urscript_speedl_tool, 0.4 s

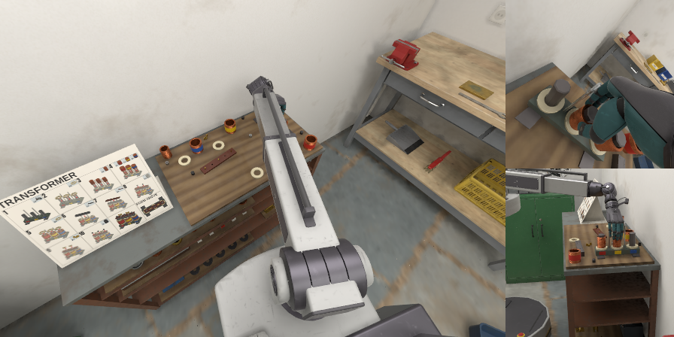R 105 730 845, 1 100 0, 78 0 63, 35, tips 15 22 122, 21 71 123, 4 73 123, -12 67 120, -28 69 108. Base. Camera 837, 0 82 57, 100 0 0

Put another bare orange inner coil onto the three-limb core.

speedl(in_tool([0.000, 0.002, 0.000, 0.00, 0.00, 0.00]), a=5)
rq_move(148)
set_thumb([-0.002, -0.049, 0.011])
set_index([0.002, 0.025, 0.003])
set_middle([-0.002, 0.030, 0.007])
set_ring([0.000, 0.003, 0.000])
set_little([0.000, 0.005, 0.000])
set_base([0.000, 0.000, 0.000])
